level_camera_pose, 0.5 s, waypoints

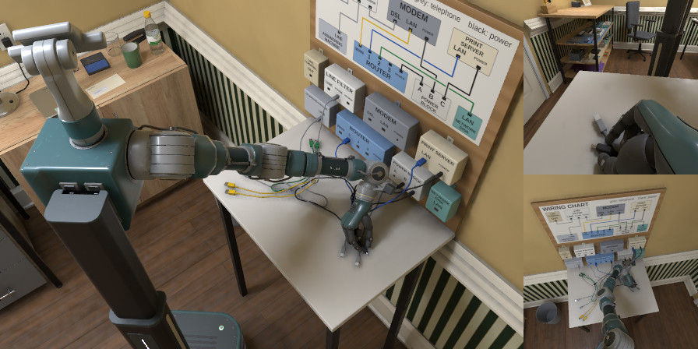R 209 1232 748, 26 81 -52, -89 -1 -45, 5, tips 15 32 124, 16 61 125, 6 44 74, -10 40 66, -21 39 59. Base. Camera 1248, -6 76 65, 100 8 0
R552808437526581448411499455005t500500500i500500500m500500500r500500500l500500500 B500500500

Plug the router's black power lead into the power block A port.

R553809437526581448411500455008t499498500i499502500m499500500r499500500l499500500
